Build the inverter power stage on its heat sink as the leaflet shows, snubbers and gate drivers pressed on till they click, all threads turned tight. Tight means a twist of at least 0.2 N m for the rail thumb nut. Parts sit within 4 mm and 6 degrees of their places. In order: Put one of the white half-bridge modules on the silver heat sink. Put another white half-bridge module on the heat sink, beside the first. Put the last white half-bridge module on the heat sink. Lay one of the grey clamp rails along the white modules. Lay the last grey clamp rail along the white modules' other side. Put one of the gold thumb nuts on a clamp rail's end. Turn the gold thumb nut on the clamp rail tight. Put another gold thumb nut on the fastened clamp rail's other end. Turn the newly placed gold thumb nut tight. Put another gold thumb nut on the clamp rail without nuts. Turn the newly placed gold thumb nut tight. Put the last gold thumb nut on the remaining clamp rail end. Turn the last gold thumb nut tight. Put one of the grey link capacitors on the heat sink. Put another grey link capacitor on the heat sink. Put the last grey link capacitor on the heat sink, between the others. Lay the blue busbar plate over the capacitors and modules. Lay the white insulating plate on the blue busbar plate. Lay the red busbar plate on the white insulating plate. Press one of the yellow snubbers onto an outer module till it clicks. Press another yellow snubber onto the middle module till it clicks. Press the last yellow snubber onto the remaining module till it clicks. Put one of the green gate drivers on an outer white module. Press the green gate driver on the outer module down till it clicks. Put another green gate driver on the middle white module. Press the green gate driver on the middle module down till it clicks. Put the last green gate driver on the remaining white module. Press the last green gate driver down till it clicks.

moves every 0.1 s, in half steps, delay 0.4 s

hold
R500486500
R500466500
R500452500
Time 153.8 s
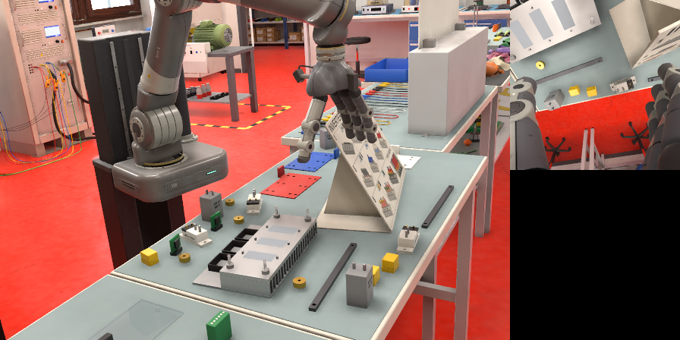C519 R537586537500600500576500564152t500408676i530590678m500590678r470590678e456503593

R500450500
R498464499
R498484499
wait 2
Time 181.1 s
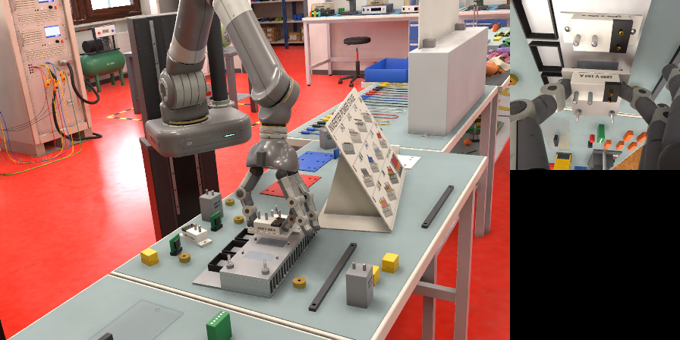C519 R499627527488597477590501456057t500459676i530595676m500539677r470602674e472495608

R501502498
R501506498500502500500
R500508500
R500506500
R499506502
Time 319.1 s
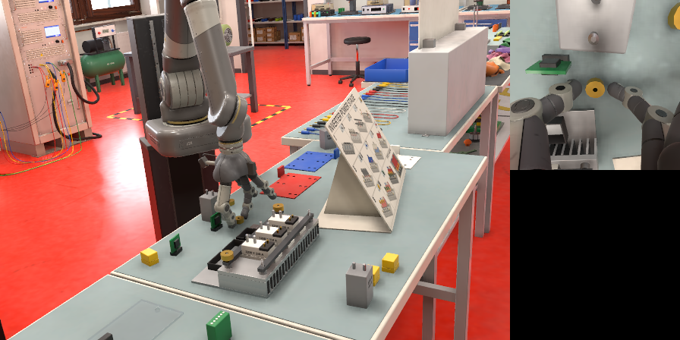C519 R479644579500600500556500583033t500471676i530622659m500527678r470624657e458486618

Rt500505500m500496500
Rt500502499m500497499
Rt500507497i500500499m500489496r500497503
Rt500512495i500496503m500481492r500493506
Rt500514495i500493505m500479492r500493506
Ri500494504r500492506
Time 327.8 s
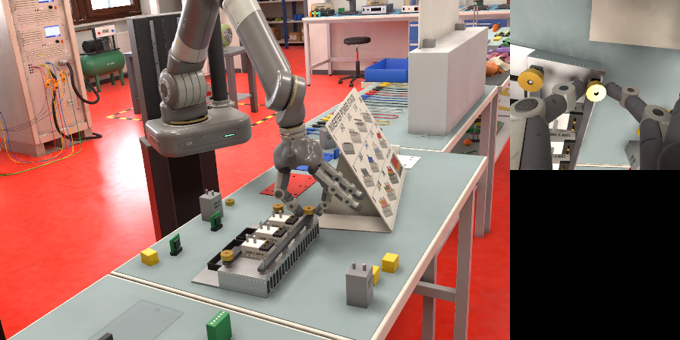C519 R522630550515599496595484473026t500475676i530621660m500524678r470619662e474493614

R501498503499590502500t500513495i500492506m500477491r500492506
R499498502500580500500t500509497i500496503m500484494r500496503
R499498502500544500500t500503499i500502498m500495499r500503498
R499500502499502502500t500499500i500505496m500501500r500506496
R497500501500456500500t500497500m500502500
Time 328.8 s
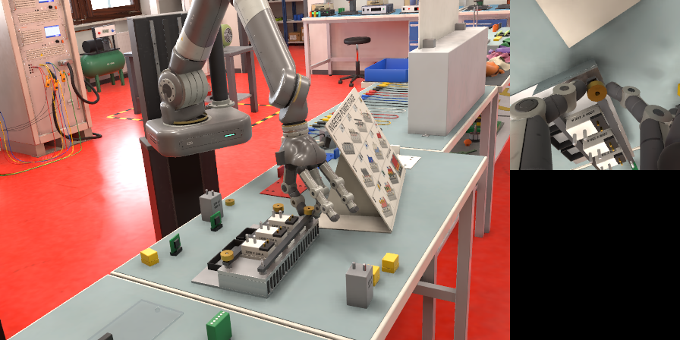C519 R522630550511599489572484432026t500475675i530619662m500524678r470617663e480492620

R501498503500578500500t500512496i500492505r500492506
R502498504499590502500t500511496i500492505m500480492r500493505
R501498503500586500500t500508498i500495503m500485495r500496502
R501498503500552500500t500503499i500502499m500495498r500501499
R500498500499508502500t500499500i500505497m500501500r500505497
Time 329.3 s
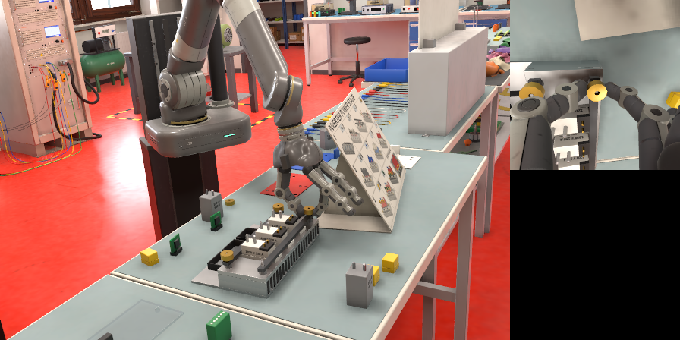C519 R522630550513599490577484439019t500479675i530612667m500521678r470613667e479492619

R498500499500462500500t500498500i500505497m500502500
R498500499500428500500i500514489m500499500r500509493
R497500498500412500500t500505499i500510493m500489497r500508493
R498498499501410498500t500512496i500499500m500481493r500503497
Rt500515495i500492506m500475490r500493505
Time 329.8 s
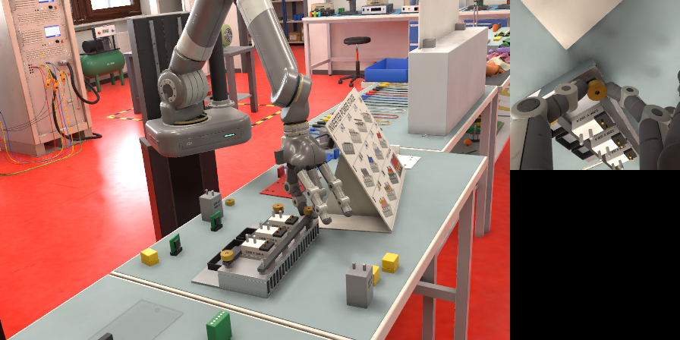C519 R522630550509599487559484421023t500477675i530612667m500524678r470614666e483493622

R500498500501526498500
R502498504500576500500i500492505m500477491r500492506
R502498504499590502500t500512496i500492505m500479492r500492505
R501498503499588502500t500509497i500495504m500484494
R502498501498554499500t500503499i500502499m500494498r500501500
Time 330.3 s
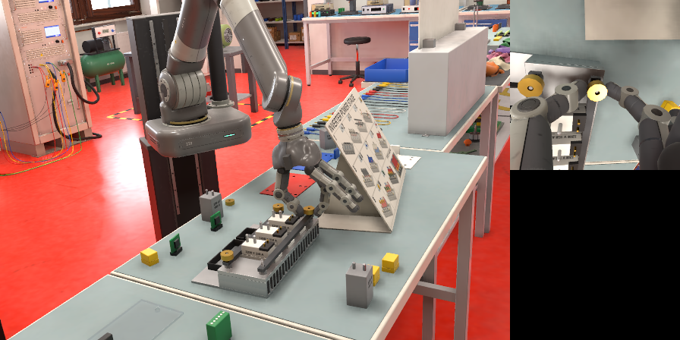C519 R522630550515599493587484454020t500478675i530614665m500522678r470614665e476492616

R500498500498510499500t500499500i500505497m500501500r500505497
R498498499500466500500t500498500m500502500e485498490
R497500498500430500500i500510492m500499500r500509493
R497500498500412500500t500505499i500510492m500489497r500511492
R497498498500408500500t500512496i500502499m500481493r500502498
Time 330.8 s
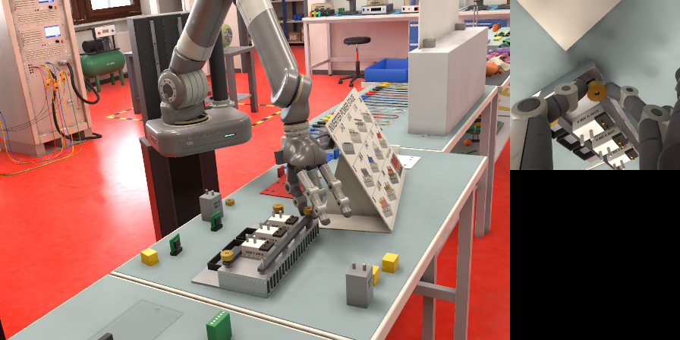C519 R522630550508599486549483414023t500477675i530610668m500523678r470611668e484493623

R500498500501444498500t500515494i500493505m500476490r500494505
R501500503501520498500t500513495i500492506m500478491r500492506
R501498503500574500500t500512496i500492506m500480492r500492506
R502498504500590500500t500511496i500492505r500494504
R502498504500590500500t500509497m500483494r500495503
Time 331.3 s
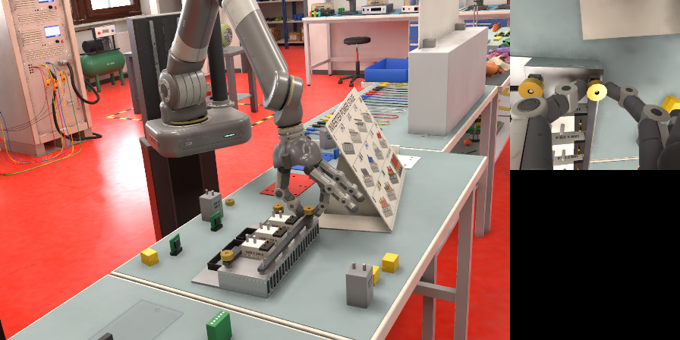C519 R522630550515599494592483465019t500479675i530616664m500521678r470617664e474493615

R501498503499558502500t500504499i500500499m500493498r500500499
R500498500499516502500t500499500i500506496m500501500r500504497
R498498499500470500500t500498500m500502500
R498500499500432500500t500497500m500503500
R497500498501416498500t500504499i500512491m500491497r500512491e459498465
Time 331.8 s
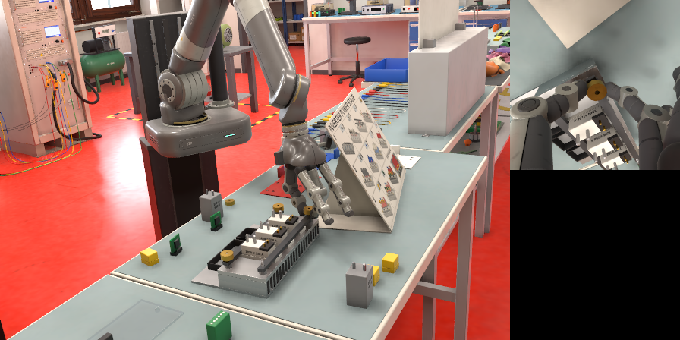C519 R522630550508599486549484414020t500478675i530606671m500522678r470607670e484493623

R498500499501410498500t500511497i500505496m500482494r500505496
R500500500500438500500t500516495i500495503m500475491r500496503
R500498500500510500500i500492506m500476491
R501498503500570500500i500492505r500492505
R502498504500590500500t500513495i500492505r500492505
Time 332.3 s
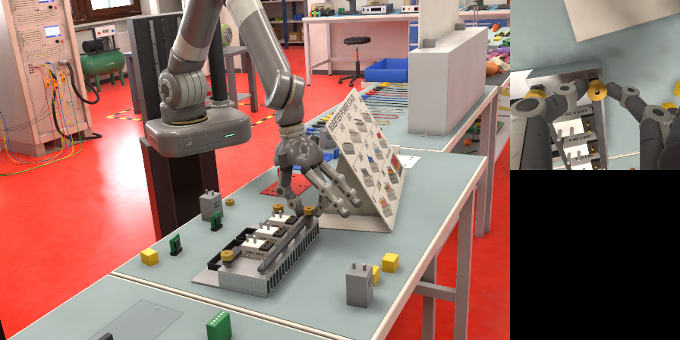C519 R522630550515599493589484457022t500477675i530618662m500523678r470618662e476492616

R503498502500590500500t500512496i500493504m500479492r500493504
R502498501498562499500t500505498i500500501m500490497r500500501
R500498500497520501500t500499500i500505497m500501500r500505497
R498500499500474500500t500498500m500502500
R498500499500436500500t500498500m500503500
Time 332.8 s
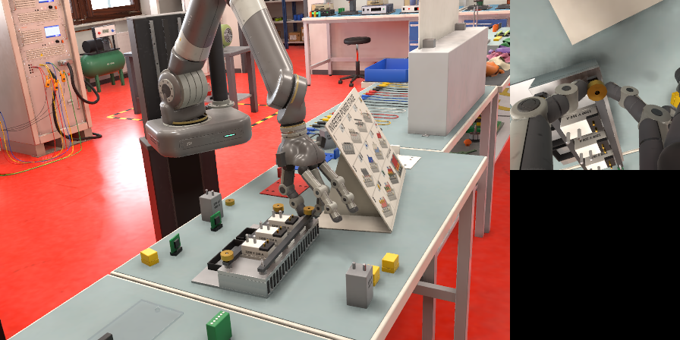C519 R522630550509599487556484419021t500478675i530605671m500522678r470606671e483493622

R497500498500416500500t500504499i500514489m500491497r500516487
R497498498501410498500t500510497i500507495m500482494r500515489
R499498497501432498500t500515495i500497502m500475491r500508494
R500500500500502500500r500499501
R501498503500566500500i500492505r500494504
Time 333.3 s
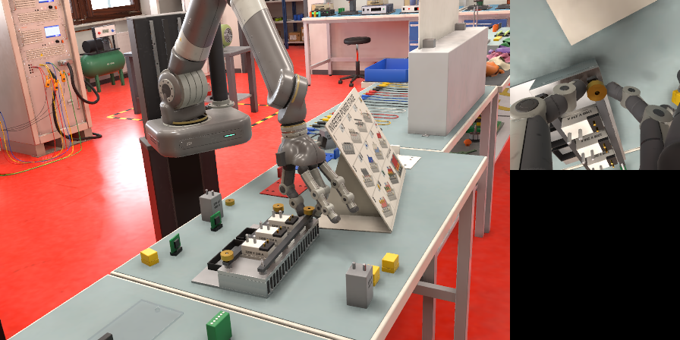C519 R522630550513599490578484440024t500476675i530613666m500524678r470608670e478492618

R501498503500588500500i500492505r500492505e549498542
R501500503500590500500t500512496i500492505m500480493r500494504
R501498503499566502500t500506498i500499501m500490497r500501500
Rt500499500i500505497m500500499r500505497
R498500499500478500500t500498500m500501500
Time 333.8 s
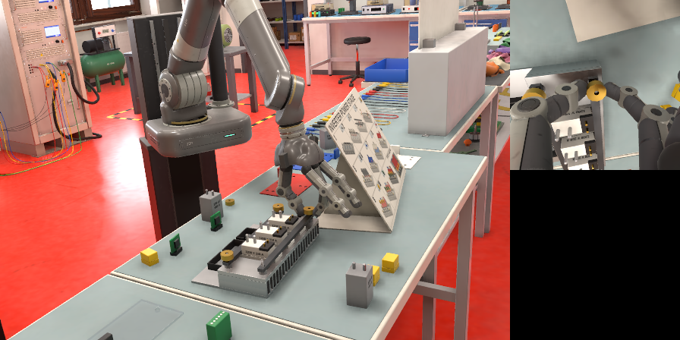C519 R522630550512599489570484431019t500478675i530608669m500521677r470611668e480492620

R497500498500436500500t500497500m500502500
R497500498501416498500t500503499i500515489m500494498r500511491
R498500499501410498500t500510497i500508495m500485495r500507494
R498498499501426498500t500515495i500497502m500476491r500501499
R499498502500494500500i500492506m500476491r500493505
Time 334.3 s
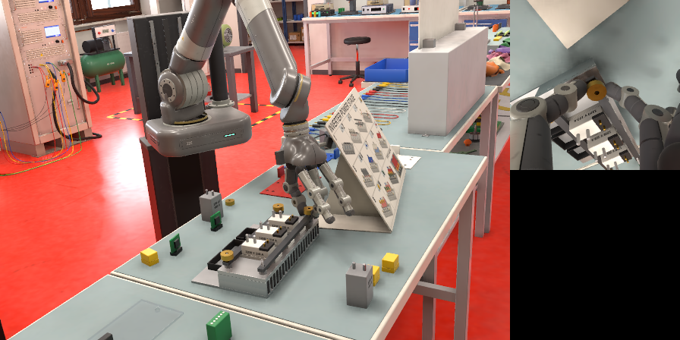C519 R522630550510599488566484427024t500476675i530610668m500524678r470613667e481492621

R501500503500562500500i500492506r500492506
R502498504500588500500i500492505r500492506
R502498504500592500500i500492505r500492505
R502498504497570501500t500507498i500498501m500488496r500498501
R502498501t500501500i500505497m500500501r500504497
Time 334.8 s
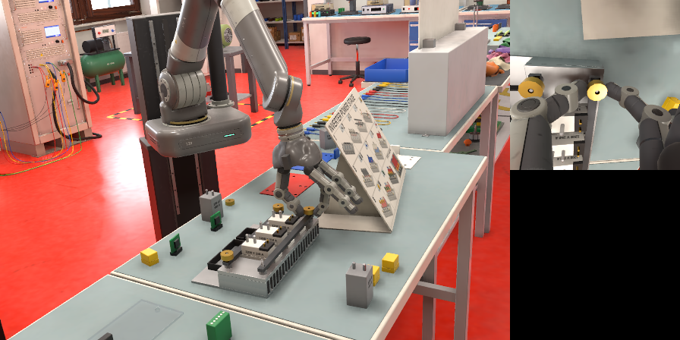C519 R522630550513599491583484446021t500478675i530611667m500522678r470614666e477492617

R500498500500484500500t500498500m500501500r500506496
R498500499501442498500t500497500m500502500e472498477
R498500499501420498500t500503500i500514489m500493498r500512491
R497500498500414500500t500509498i500508494m500484495r500506496
R498498496500416500500t500514495i500498501m500477491r500498502
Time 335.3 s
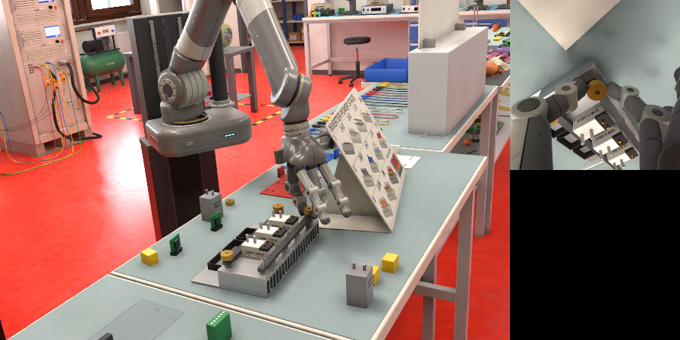C519 R522630550509599486554484417024t500477675i530610669m500524679r470612667e483492622

R498500499501446498500t500514495i500492506m500477491
R498500499501482498500t500512495i500492506m500480492r500492506
R500498500t500511496i500492505m500482493r500494504
Rt500510497i500492505m500483494r500495503
R500498500500504500500t500509497i500492505m500484494r500495503
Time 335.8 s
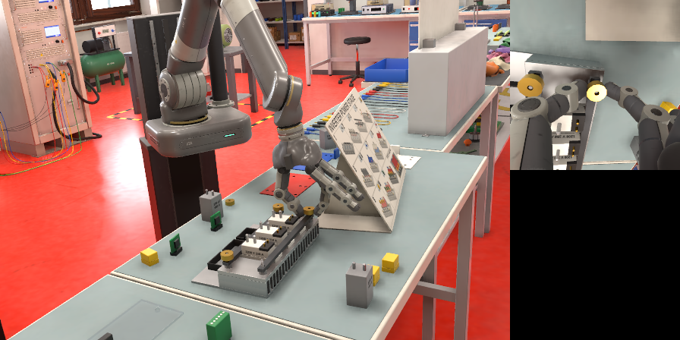C519 R522630550516599495595483472019t500479675i530614666m500521678r470616664e474493614

R499498502500536500500i500492505m500485495r500493504
R501500503500572500500t500508497i500494503r500493504
R501500503499588502500m500486495r500494503
R502498501499590502500t500507498i500498501r500495503
R502498501499574502500t500504499m500492498r500498501
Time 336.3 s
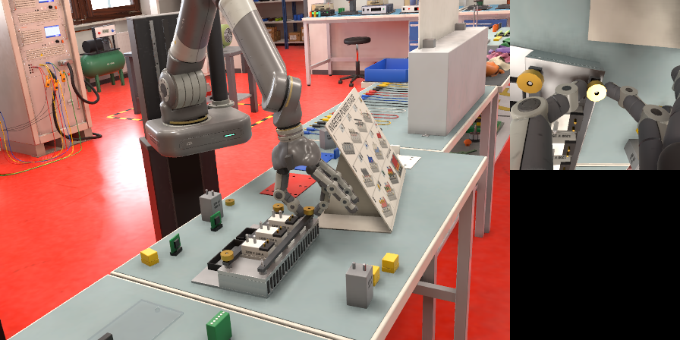C519 R522630550515599494591484462020t500478675i530602673m500522678r470607671e475492615

R500500500498536499500t500501500i500501500m500499500r500502499
R497500501498492499500t500499500m500501500r500503498
R496500499500448500500t500498500m500502500
R497500498502422501500t500499500i500521486m500497499r500520486
R499500497500414500500t500503499i500524483m500493498r500521485
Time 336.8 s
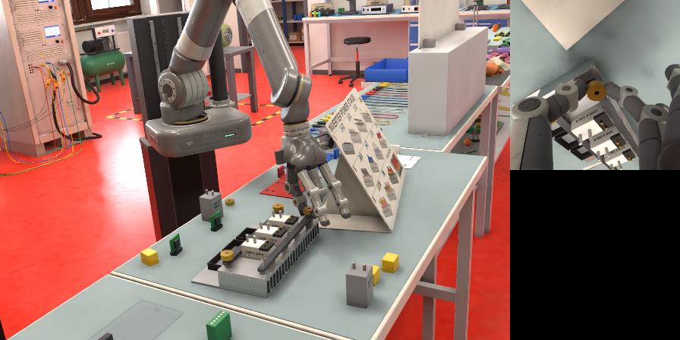C519 R522630550508599486547483413021t500478676i530598675m500522678r470601674e485493623

R501500498501414498500t500509497i500515490m500485495r500511492
R500498500501466498500t500514495i500498501m500478492r500495504
R500498500500542500500t500515495i500492506m500478492r500492506
R501498503500582500500t500513495i500492506m500480492r500492506e544496542
R501498503500590500500t500511496i500492505m500483493r500492505
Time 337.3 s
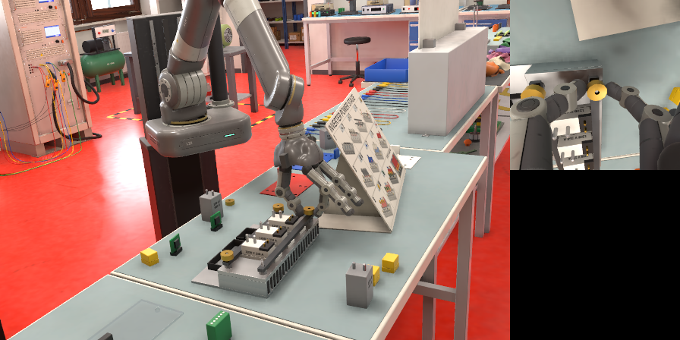C519 R522630550515599494591484463021t500477675i530620661m500522678r470620661e474492614

R502498501499582502500t500507498i500495503m500488496r500495503
R500498500499544502500t500502499i500502499m500496499r500502499
R498498499500502500500t500499500i500506496m500501500r500505497
R497498498500458500500t500498500m500502500
R497500498500424500500t500501500i500513490m500498499r500513490
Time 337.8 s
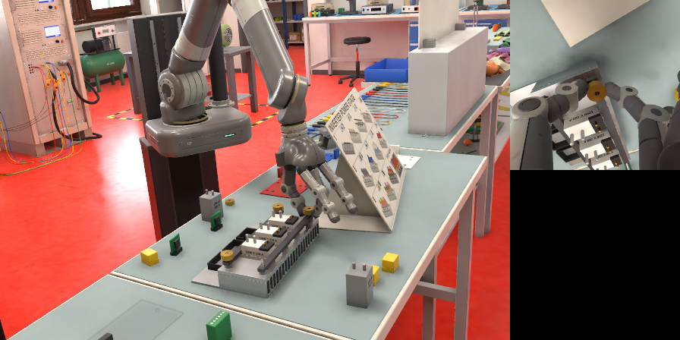C519 R522630550508599486552484416020t500478675i530608670m500522678r470608669e484493623

R498500499501412498500t500505498i500509493m500490497r500510492
R498500499501412498500t500511497i500499500m500482494r500500499
R500500500500454500500t500515494m500476490r500493505
R499498502500528500500i500494504m500477491r500492506
R501498503500576500500t500512495i500497502m500480492r500492505
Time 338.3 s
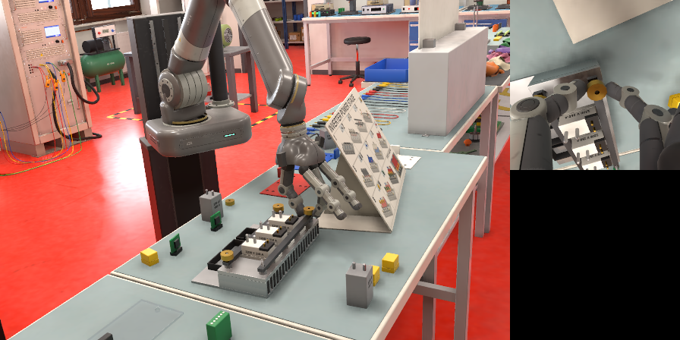C519 R522630550513599491582484446023t500477676i530622660m500523678r470621660e477492617

R502498504500590500500t500511496i500499500m500481493r500492505
R501498503498588499500t500509497m500484495
R502498501497554501500t500503499i500503498m500494498r500501499
R500498500499510502500t500499500m500501500r500505497
R498498499500464500500t500498500m500502500
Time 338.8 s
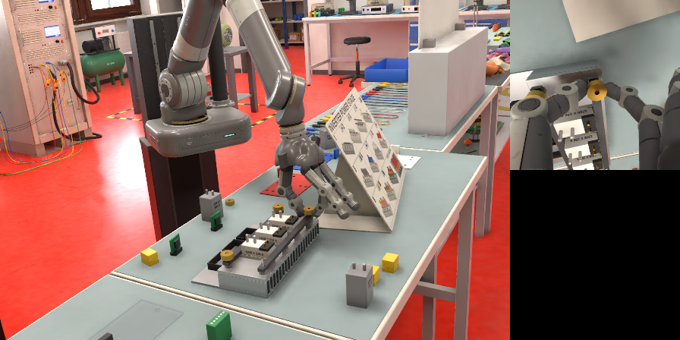C519 R522630550511599488567484427020t500479675i530606671m500522678r470609668e480492620

R498500499501430498500t500499501i500507495m500499500r500510493
R497500498501416498500t500505499i500518486m500490497r500510492e457500464
R497500498500412500500t500511496i500513490m500481493r500502499
R500498500500440500500t500515494i500506496m500475490r500494504
R499498502501512498500t500513495i500497502m500478492r500492506
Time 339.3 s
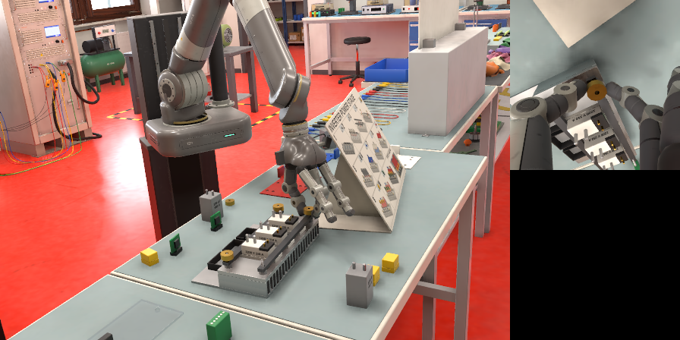C519 R522630550511599488570484430025t500476676i530606672m500524678r470614665e479492619

R501498503500570500500i500496503m500479492r500492505
R502498504500590500500t500512496i500495503m500480492r500492505
R502498504500590500500t500510497i500495503m500482494r500493504
R501498503499562502500t500505499i500499500m500492498r500500501
R500498500499522502500t500499500i500504498m500501500r500505497
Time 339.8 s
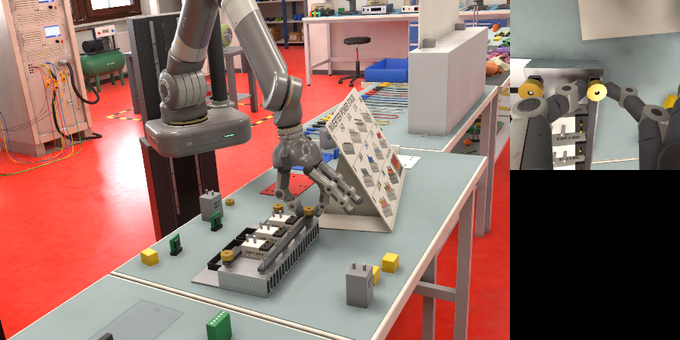C519 R522630550513599491580484443020t500479675i530613667m500522678r470612667e477492617

R500498500500476500500t500498500m500501500
R498500499500436500500t500497499m500502499
R497500498500416500500t500504499i500511491m500493498r500513490
R497500498501412498500t500509497i500507494m500485495r500507495
R498498499501430498500t500515496i500501499m500477492r500497502
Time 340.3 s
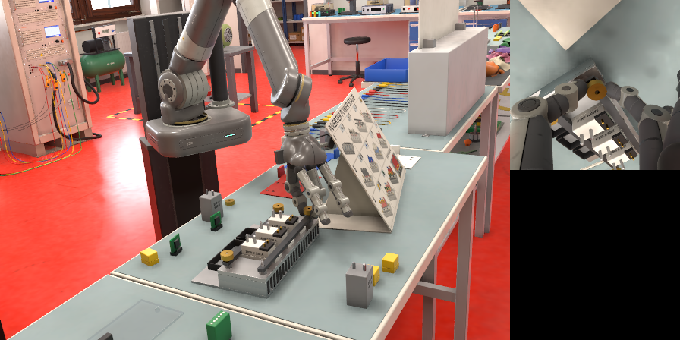C519 R522630550509599486556484418023t500477676i530612667m500523678r470610668e483492622

R500498500501498498500t500515495i500492506m500476491
R501498503500562500500r500492505
R502498504499588502500t500513495i500492505m500477491r500492505e550496543
R503500502500592500500t500512496i500492505m500479492r500492505
R502498501498568499500t500506498i500498501m500489497r500498501
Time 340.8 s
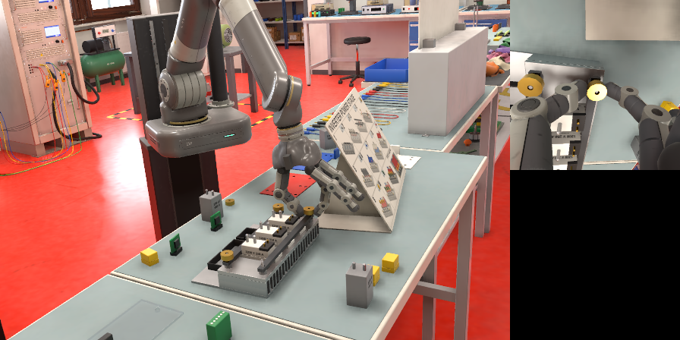C519 R522630550515599493590484459020t500479675i530616664m500522678r470614665e474492615

Rt500501500i500505497m500500501r500505497
R498500499500484500500t500499500m500501500
R498500499500442500500t500498499m500502499
R498500499500420500500t500499500i500513490m500498499r500515489
R497500498500414500500t500504499i500510492m500491498r500512491
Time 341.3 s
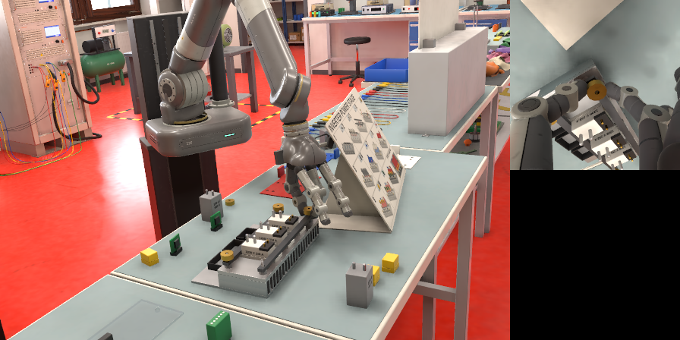C519 R522630550508599485548483414021t500478675i530609669m500523678r470607669e484492623

R499500497501420498500t500510498i500502498m500483495r500502499
R498500499501482498500t500515495i500495504m500476491r500492506
R499500502500552500500t500515495i500494505e530498527
R502498504499584502500t500513495i500496503m500479492r500492506
R502498501500592500500t500511496i500496503m500481493r500492505
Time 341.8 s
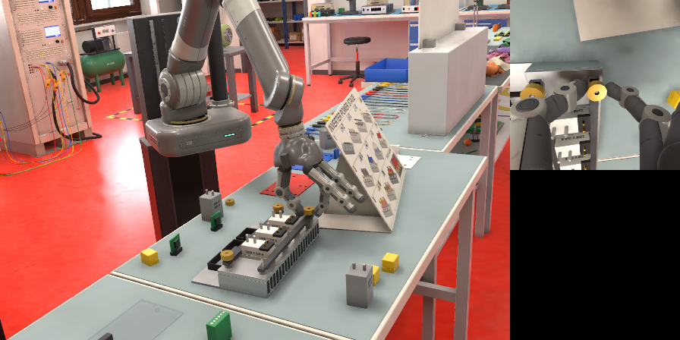C519 R522630550515599494592483464021t500478675i530619662m500522678r470621660e473492614

R502500501500576500500t500506498i500498501m500489497r500496502
R500498500499538502500t500501500i500501499m500498500r500503498
R498500499499492502500t500499500i500503498m500501500r500506496
R498500499500448500500t500498500m500502500
R497500498501422498500t500500501i500513490m500497499r500512491
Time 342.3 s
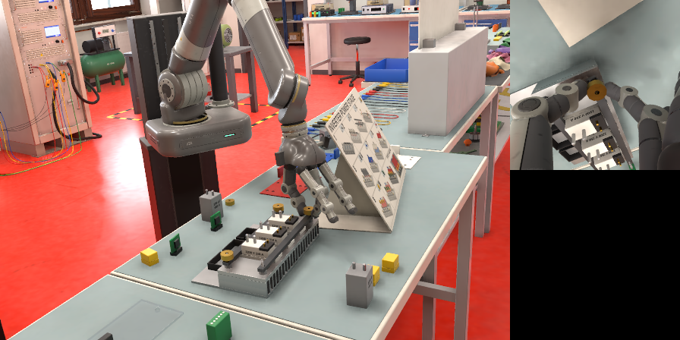C519 R522630550508599486551484415020t500479675i530610669m500522678r470608669e484493623

R497500498501412498500t500503499i500513489m500493498
R498500499501414498500t500509497i500507494m500485495r500502498
R500500500500468500500t500514495i500498501m500478492r500495504
R501500503500542500500i500494505r500492506
R502498504500582500500t500511496i500494504m500481493r500492506
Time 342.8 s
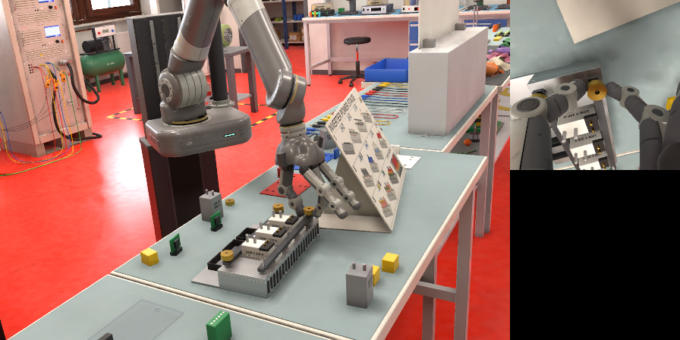C519 R522630550514599491584484449024t500477676i530619662m500524678r470622659e476492616

R502498504500590500500t500509497i500496503m500484494r500492506
R503498502498582499500t500506498i500499501m500489497r500496503
R502498501497546501500t500502499i500504498m500497499r500502498
R500498500499502502500t500499500i500504497m500501500r500505496e509502508
R498500499500458500500t500498500m500502500e481498485
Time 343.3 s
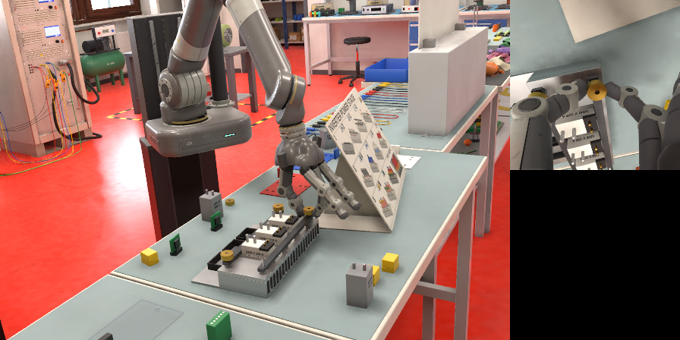C519 R522630550511599488564484425020t500478675i530609670m500522678r470612667e480492620

R498500499501426498500t500501500i500511492m500498499r500511491
R497498498501414498500t500506499i500510492m500489497r500507495
R498498496500412500500t500511496i500503498m500481493r500498501
R498500499500454500500t500515494i500494504m500476490r500492506
R500500500500526500500t500513495i500492506m500480492r500492506
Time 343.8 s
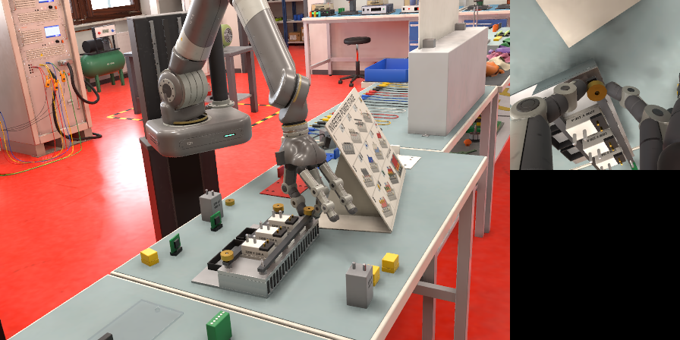C519 R522630550512599489572484432025t500476676i530614666m500525678r470617663e479492619

R501498503500576500500t500508497i500492506m500486495r500492505
R501498503500590500500t500507498i500492505m500487496r500492505
R502498501500588500500t500506498i500494504m500489496
R502498501500554500500t500503499i500501499m500495499r500502499
R500498500499510502500t500500499i500506496m500501500r500505497
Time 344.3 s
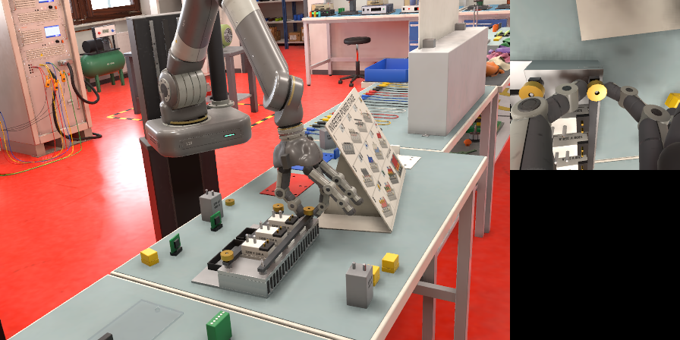C519 R522630550513599490578484440020t500479675i530612667m500522678r470612666e478492618

R498500499500464500500t500498500m500502500r500505497
R498500499500428500500i500508494m500499500r500510493
R497500498500414500500t500503499i500511491m500493498r500511492
R497500498501412498500t500508498i500504497m500486496r500503498e460502463
R498500499501428498500t500514496i500494504m500478492r500494505
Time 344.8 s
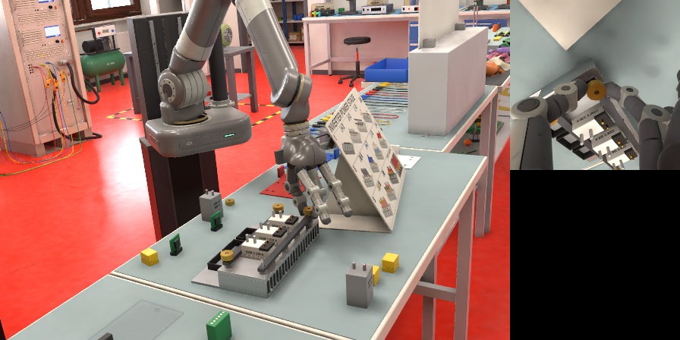C519 R522630550509599487557484420023t500477675i530612667m500523678r470612667e482492621

R500498500501462498500t500515495i500492506m500476490
Rt500513495i500492506m500478491r500492506
Rt500511496i500492505m500481493r500493505
Rt500506498i500492505m500489496r500493504
R499500502500514500500t500503499i500492505m500493498
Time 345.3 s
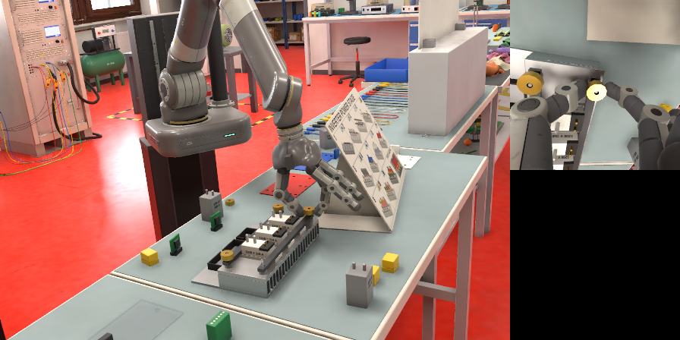C519 R522630550516599496595484473020t500478675i530614666m500522678r470615665e473493613

R501500503500550500500i500493504
R501498503500580500500t500504499m500491497r500496502
R501498503499590502500t500506498m500489496r500494503
R502500501499590502500i500497501r500494503
R500500500497560501500t500503499i500499500m500495498r500500501
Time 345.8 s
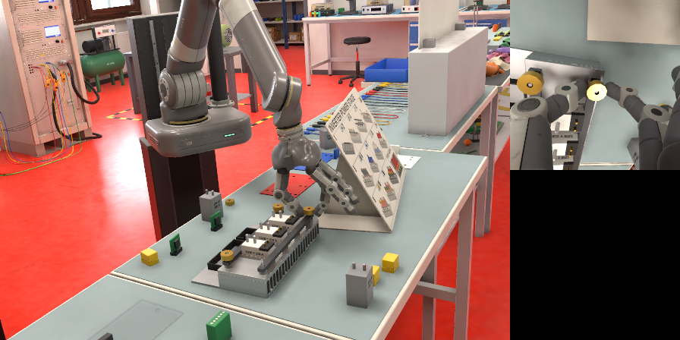C519 R522630550515599493589484457021t500478675i530602673m500522678r470606671e475492615

Rt500499500i500502499m500501500r500504498
R497498501500474500500t500498500m500502500
R498500499500434500500t500497500m500503500r500502498
R497500498500416500500t500503499i500523484m500493498r500520486
R498498496501412498500t500509497i500517489m500484495r500514491
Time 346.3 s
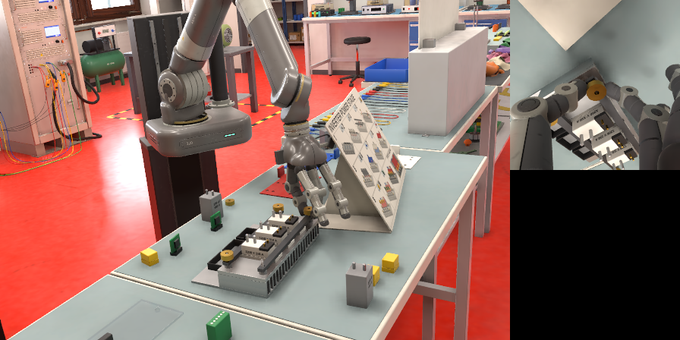C519 R522630550508599485547483414022t500477675i530599674m500523678r470603673e484492623

R499498497503430499500t500515495i500505497m500476491r500502499
R500500500500496500500t500514495i500492505m500477491
R501500503500560500500r500493505
R502498504500588500500i500492505r500493505e548498544
R502500504500592500500i500492505r500492505
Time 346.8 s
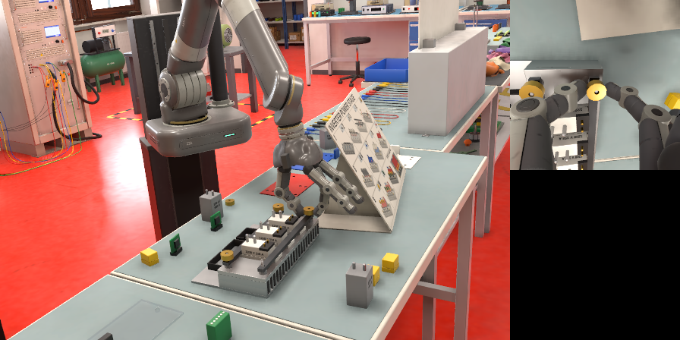C519 R522630550515599494592484465020t500478675i530616664m500522678r470617663e473493614

R501498503497570501500t500506498i500497502m500489496r500498501
Rt500501500i500504497m500500501r500504497
R500500500500482500500t500499500m500501500r500506496
R498500499501442498500t500497500m500502500
R497500498501418498500t500501500i500516488m500494498r500514489
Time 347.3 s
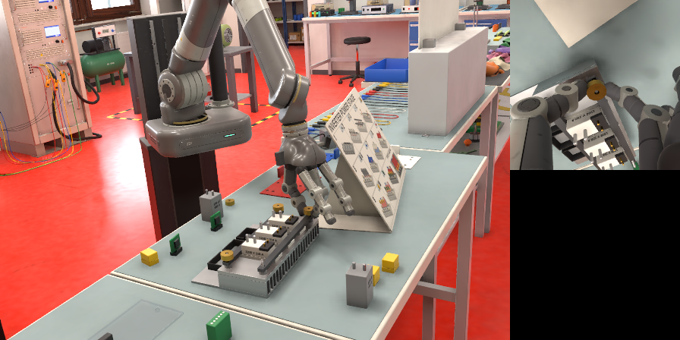C519 R522630550508599486550484415020t500479675i530604672m500522678r470606671e484493623

R497500498500412500500t500507498i500511493m500486496r500508494
R499498497500420500500t500513496i500500501m500478492r500498501
R500500500500482500500t500515495i500493505m500475490r500492506
R501500503500554500500i500492506m500477491r500492506
R502498504500586500500t500512496i500492505m500478492r500492505
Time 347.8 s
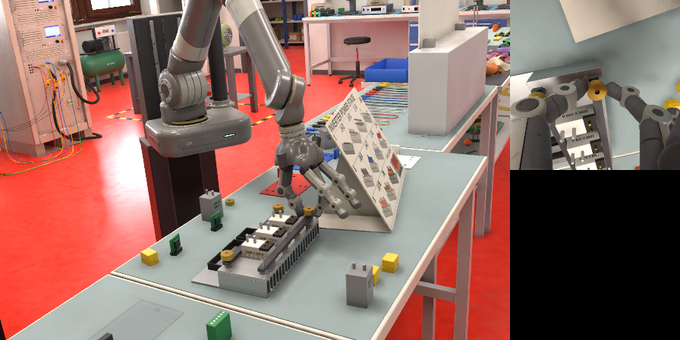C519 R522630550514599492586484452022t500477675i530619661m500523678r470619662e475492616

R502498504500590500500t500511496i500492505m500480492r500492505
R502498501500576500500t500506498i500497502m500488496r500497502
R502498501498538499500t500501500i500504498m500498500r500504498
R500498500498492499500t500499500i500506496m500501500r500506497
R497500501500450500500t500498500m500502500e478498483
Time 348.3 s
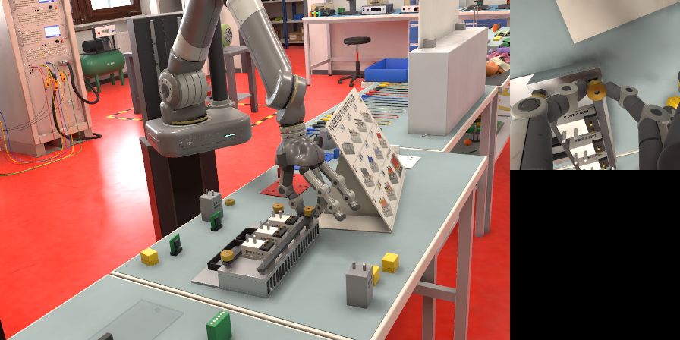C519 R522630550510599487562484423020t500478675i530608669m500522678r470607670e481492620

R498500499500422500500t500501500i500514489m500497499r500510492
R499500497500412500500t500503499i500512491m500492497r500512490
R498500496500414500500t500509498i500503498m500484495r500506495
R498500499501468498500t500514495i500492506m500478492r500496503
R499498502501542498500t500515495i500492506m500478492r500492506
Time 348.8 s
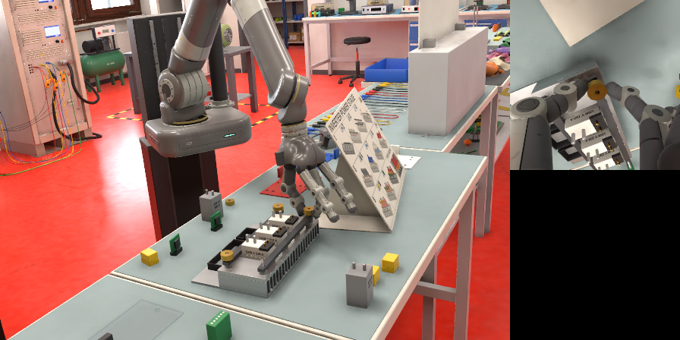C519 R522630550512599489574484435025t500476676i530615664m500524679r470614666e479492619

R501498503500582500500t500512496i500492506m500480493r500492506
R501500503499590502500t500510497i500492505m500483494r500492505
R502498501499582502500t500506498i500495503m500489496r500496503
R500498500500546500500t500502499i500502499m500496499r500502499
R498500499500502500500t500499500i500506496m500501500r500505497
